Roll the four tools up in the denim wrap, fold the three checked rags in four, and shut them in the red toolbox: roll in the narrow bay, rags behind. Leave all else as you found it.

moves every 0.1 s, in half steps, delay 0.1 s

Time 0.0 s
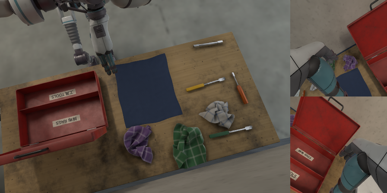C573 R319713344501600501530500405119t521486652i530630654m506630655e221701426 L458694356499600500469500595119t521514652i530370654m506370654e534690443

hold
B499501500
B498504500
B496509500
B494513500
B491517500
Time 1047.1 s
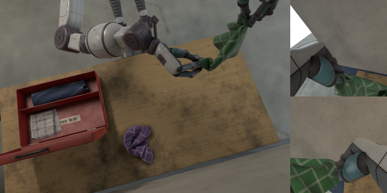C573 R548681343596527509510499400000t521551654i530565656m506562654e401730398 L578642356512598483416519550000t520452654i530436655m505439654e597643472

R468452490492494536500 L504528498495518507500
R467452492492494536500e489406485 L503528499495518507500
R468454493491494535500e494408488 L504530501497518508500
R468452493491494535500 L503532499497518508500
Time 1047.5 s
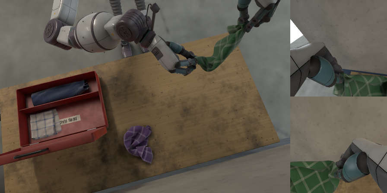C573 R541673341586550511514497401000t521551654i530565656m506562654e398712394 L579648356506597478422518560000t520452654i530436655m505439654e604649476

R471454492491494535500 L503530499495518507500
R473456493491494535500 L501532498495520507500
R475460495491494535500 L499532497496520509500
R476460496489496534500 L495534497496520509500e524530519
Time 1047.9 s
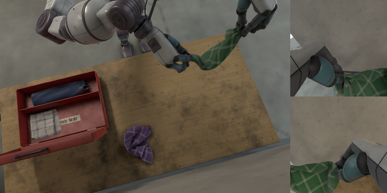C573 R534665340571570510519494402000t521551654i530565656m506562654e399695393 L579654356498597476430516570000t520452654i530436655m505439654e610656480

R479466495488496535500 L491538496496520509500e524530521
R481470499486496534500 L485540494495522511500
R483472500487496533500 L485542494496522512500
R486478500487498533500 L485544494496522512500i498524489
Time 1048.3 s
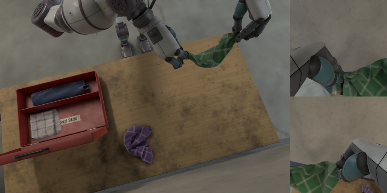C573 R529659339553585505525490404000t521552654i530565656m506562654e402681393 L577662355489596474440514579000t520452654i530436655m505439654e614662483

R488478499487498530500 L487540494495522511500
R488480499487498525500 L489532495496518509500
R491486499492498519500e509466504 L489524498498512506500
R493490500495498511500e504474505 L492514497499508504500
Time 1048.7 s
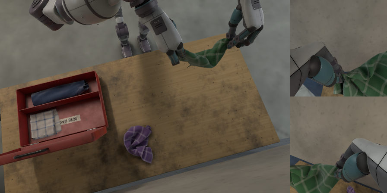C573 R525655338534594497528487405000t521552654i530565656m506562653e406671394 L574670353478594474451513586000t521452654i531436655m505439654e618670486

R496498499498500506500
L498502499499502502500
hold
L502500501
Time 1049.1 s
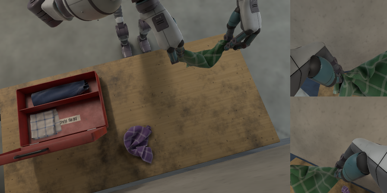C573 R524654338529596495530486405000t521552654i530565656m506562653e406668395 L572672353475593474454512588000t521452654i531436655m505439654e618672486

hold
hold
hold
hold
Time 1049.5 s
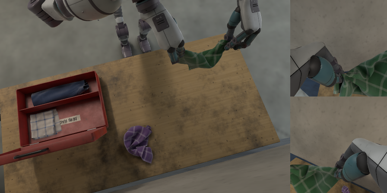C573 R524654338529596495530486405000t521552654i530565656m506562653e406668395 L573672353475593474454513588000t521452654i531436655m505439654e619672486

hold
hold
hold
Lt505466485i497523490m502509495
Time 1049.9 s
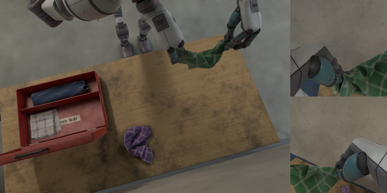C573 R524654338529596495530486405000t521552654i530565656m506562653e406668395 L573672353475593474454513588000t521452654i531436655m505439654e619672486

Lt503481492i498508497m501499498
Lt501504498i499490499m500483501
Lt501517499i499479500m500479500
Lt502520500i499478500m500481500
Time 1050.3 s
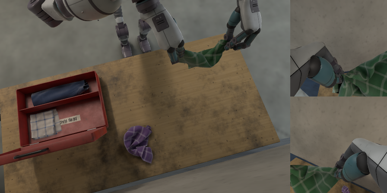C573 R524654338529596495530486405000t521552654i530565656m506562653e406668395 L573672353475593474454513588000t520452653i530435656m506434654e619672486

Li500483499m500488500
Lt500506500i500494499m500495500
hold
Lt500499500i500501500
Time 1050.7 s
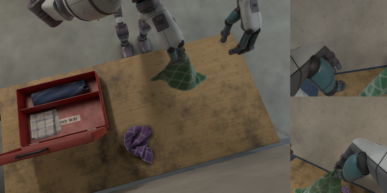C573 R524654338529596495530486405000t521552654i530565656m506562653e406668395 L573672353475593474454513588036t522471653i530414654m506414654e619672486

hold
hold
hold
hold
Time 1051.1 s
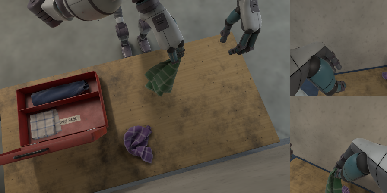C573 R524654338529596495530486405000t521552654i530565656m506562653e406668395 L573671353475593474454513588035t522470653i530414654m506414654e619672486

hold
hold
hold
L503506502501500503500
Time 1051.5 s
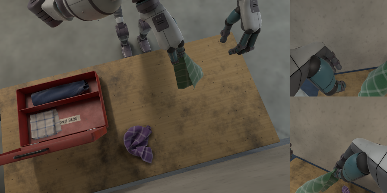C573 R524654338529596495530486405000t521552654i530565656m506562653e406668395 L573672353475593474454513588035t522470653i530414654m506414654e619672486

L508514503500502507500
L515528506497502515500
L520540509494504523500e525536537
L528552512492506529500
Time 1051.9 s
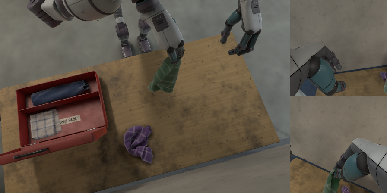C573 R524654338529596495529486405000t521552654i530565656m506562653e406668395 L573674354470592473454511588035t522470653i530414654m506414654e620675488

R502498501 L529554515492506533500
L523562513491506535500
L512562511491504535500
L500562507491502535500
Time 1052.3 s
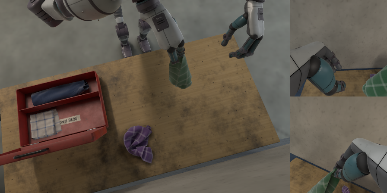C573 R524654338529596495530486405000t521552654i530565656m506562653e406668395 L578685356451582470456507590035t522470653i530414654m506414654e626686498

L490562508491500535500e516552543
L483564507488498535500e513550541
L483562507489498534500e512548540
L481556506488498531500
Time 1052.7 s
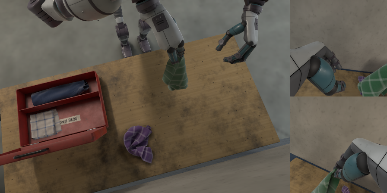C573 R524654338529596495529486405000t521552654i530565656m506562653e406668395 L575698357431563463455502589035t522470653i530414654m506414654e630700508

L484552506491498528500
L489536502494500520500
L492522502496500512500
hold
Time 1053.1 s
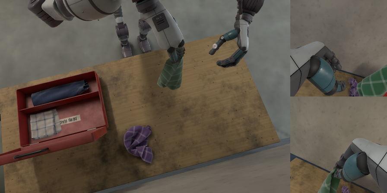C573 R524654338529596495530486405000t521552654i530565656m506562653e406668395 L572706358423549460454500589035t522470653i530414654m506414654e631706512

L497504501499500502500
hold
hold
hold
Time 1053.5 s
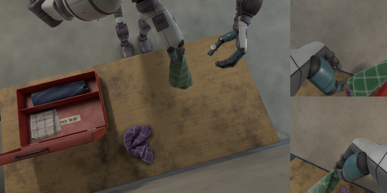C573 R524654338529596495530486405000t521552654i530565656m506562653e406668395 L571707358422547459454500589035t522470653i530414654m506414654e631707512

hold
hold
hold
hold
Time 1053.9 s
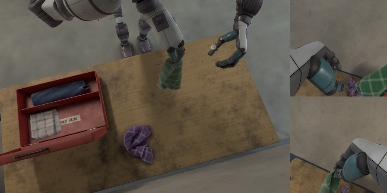C573 R524654338529596495530486405000t521552654i530565656m506562653e406668395 L571707358422547459454500589035t522470653i530414654m506414654e631707512

hold
hold
hold
hold
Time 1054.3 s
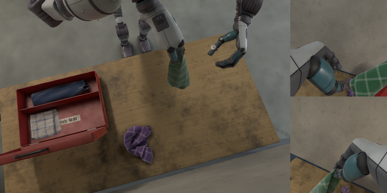C573 R524654338529596495530486405000t521552654i530565656m506562653e406668395 L571707358422547459454500589035t522470653i530414654m506414654e631707512

hold
hold
hold
hold
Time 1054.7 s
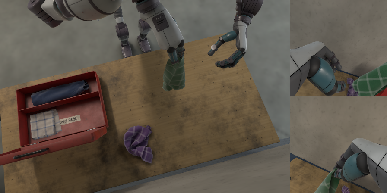C573 R524654338529596495530486405000t521552654i530565656m506562653e406668395 L571707358422547459454500589035t522470653i530414654m506414654e631707512

hold
hold
hold
hold
